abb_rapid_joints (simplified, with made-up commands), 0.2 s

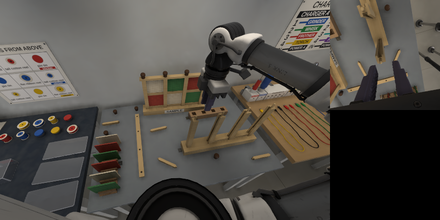R joints 71 110 -73 118 -62 97 -60, 618 -45 1101, -5 -1 -100, -93 -37 5, 27. Torso joints 664. Base. Head 14 48. Camera 247 19 1453, 65 16 -74, 24 -97 0
MoveAbsJ [70.6,110.1,-72.6,118.0,-62.1,96.9,-60.1], v10, fine, tool0;
g_MoveTo 26.8;
Set_torso [663.5];
Set_base [0.0,0.0,0.0];
Set_head [13.9,48.0];

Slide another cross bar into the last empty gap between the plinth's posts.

MoveAbsJ [70.5,109.7,-73.4,125.7,-62.7,92.0,-45.6], v300, fine, tool0;
g_MoveTo 35.8;
Set_base [0.1,-0.2,0.0];
